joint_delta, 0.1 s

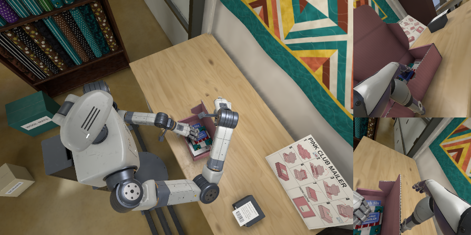R joints 56 16 -39 96 60 -88 -8, 564 1 1107, 3 5 -100, 46 89 6, 96, tips 14 -12 123, 21 106 124, 4 107 125, -12 107 122, -28 104 102. L joints -9 13 -30 117 10 -49 -4, 416 12 844, 24 -17 -96, -77 57 -30, 96, tips 15 12 123, 21 -105 124, 4 -109 125, -12 -107 121, -28 -104 102. Torso joints 780. Base. Camera 234 -323 2021, 13 38 -92, 92 -38 -2

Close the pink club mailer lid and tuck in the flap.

R440530509619476509567500t501500501m500500500r500500500l501500501 L506498499493501482501493t500499501i501499500m500512502r500500500l500500500 B500500500
